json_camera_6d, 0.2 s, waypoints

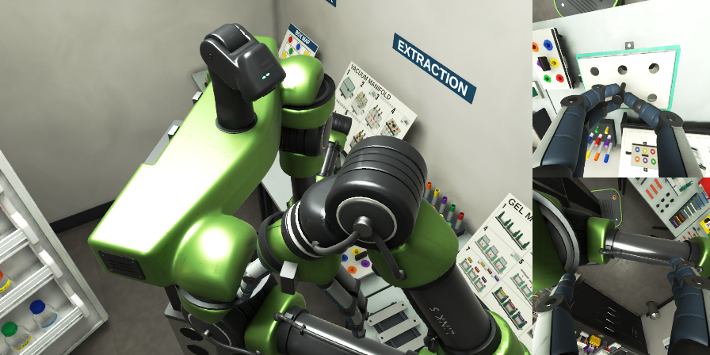R 43 157 562, 7 70 71, 95 17 -26, 126, tips 0 -75 146, 12 74 147, -12 74 147. L 233 -19 1626, 10 82 56, -24 -53 81, 1, tips 0 10 143, 12 -10 145, -12 -7 145. Base. Camera 2148, -7 -70 -71
{"right": {"position": [0.043, 0.157, 0.562], "rotation": [0.300, -0.692, 0.657, 0.951, 0.166, -0.260], "gripper": 0.126, "thumb": [0.000, -0.075, 0.146], "index": [0.012, 0.074, 0.147], "middle": [-0.012, 0.074, 0.147]}, "left": {"position": [0.233, -0.019, 1.626], "rotation": [-0.965, 0.220, -0.142, -0.241, -0.529, 0.814], "gripper": 0.001, "thumb": [0.000, 0.010, 0.143], "index": [0.012, -0.010, 0.145], "middle": [-0.012, -0.007, 0.145]}, "base": [0.000, 0.000, 0.000]}

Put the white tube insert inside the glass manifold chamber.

{"right": {"position": [0.043, 0.158, 0.562], "rotation": [0.300, -0.692, 0.657, 0.951, 0.166, -0.260], "gripper": 0.126, "thumb": [0.000, -0.075, 0.146], "index": [0.012, 0.074, 0.147], "middle": [-0.012, 0.074, 0.147]}, "left": {"position": [0.236, 0.010, 1.655], "rotation": [-0.965, 0.223, -0.140, -0.241, -0.534, 0.810], "gripper": 0.000, "thumb": [0.000, -0.013, 0.130], "index": [0.012, 0.016, 0.131], "middle": [-0.012, 0.011, 0.135]}, "base": [0.000, 0.000, 0.000]}
